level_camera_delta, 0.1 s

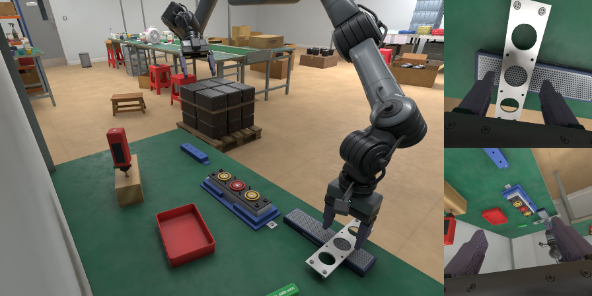R -86 204 971, 21 76 -62, 95 0 31, 94. L 267 453 433, 0 100 0, -63 0 78, 66. Base. Camera 515, -1 47 88, 100 2 0

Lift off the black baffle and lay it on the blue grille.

R500500500500500500500 L474477522500480500508 B500500500
